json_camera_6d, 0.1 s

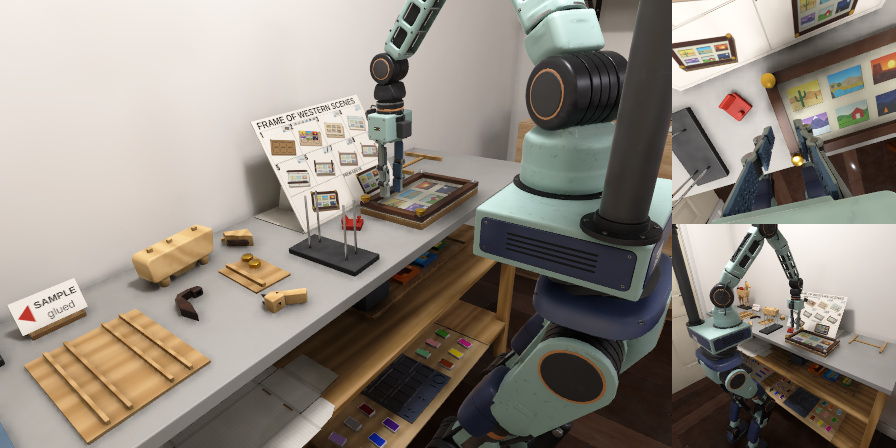R 138 -94 1116, 7 91 41, 71 -33 62, 37. Base. Camera 477, -6 -91 -41
{"arm": {"position": [0.138, -0.094, 1.116], "rotation": [-0.700, -0.248, 0.670, 0.711, -0.327, 0.622], "gripper": 0.037}, "base": [0.000, 0.000, 0.000]}

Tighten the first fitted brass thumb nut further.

{"arm": {"position": [0.116, -0.100, 1.133], "rotation": [-0.922, -0.104, 0.373, 0.382, -0.403, 0.832], "gripper": 0.037}, "base": [0.000, 0.000, 0.000]}
